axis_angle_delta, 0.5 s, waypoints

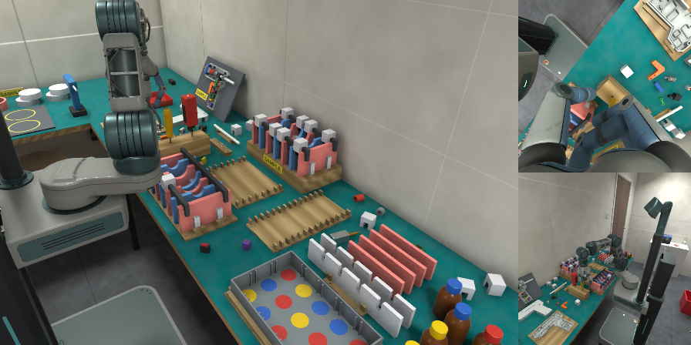R 364 286 215, -2 -9 -100, 100 -4 -1, 46, tips 0 -33 157, -14 0 132, 0 33 158, 23 0 98. Base. Camera -9 -923 699, 48 70 -53, 83 -56 1

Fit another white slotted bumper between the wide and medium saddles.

position: 3.1 5.4 -9.4; rotation: -0.77 -0.52 -0.37 1.6; thumb: 0.0 0.0 0.0; index: -0.2 0.0 -0.2; middle: 0.0 0.0 0.0; ring: 0.1 0.0 0.1
base: 0.0 0.0 0.0
